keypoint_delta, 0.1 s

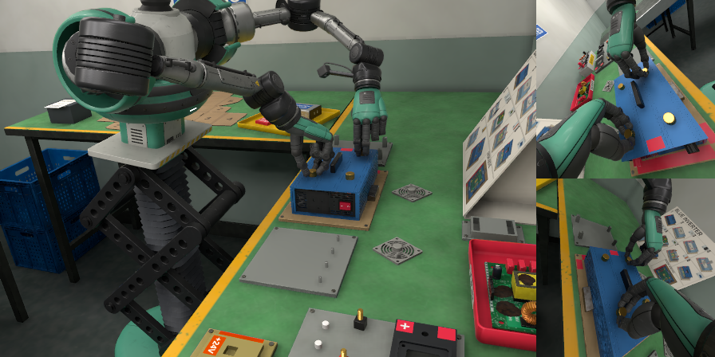R 61 403 935, 0 100 0, 91 0 42, 11, tips 15 34 124, 24 60 125, 6 60 125, -10 41 58, -21 40 52. L 189 404 1037, 2 100 2, 16 -2 99, 10, tips 16 -34 124, 23 -60 125, 6 -58 125, -10 -41 58, -21 -40 53. Base. Camera 492, -3 41 91, 100 8 0

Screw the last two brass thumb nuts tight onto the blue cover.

R502500500508499512491499485t501510497i499495498m500494498r500501498l500500500 L500500500506499486493499513t500490497i499505498m500506498r499499498l500499499 B500500500
